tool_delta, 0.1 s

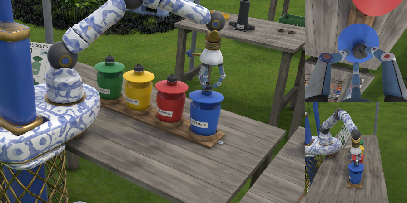R 251 627 1453, 0 100 -1, 75 0 66, 41, tips 0 -25 147, 30 16 148, -23 13 147. Base. Camera 875, 2 44 90, 100 -4 0

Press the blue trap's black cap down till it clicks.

R501500493500500500504t500496500i503502501m498501500 B500500500
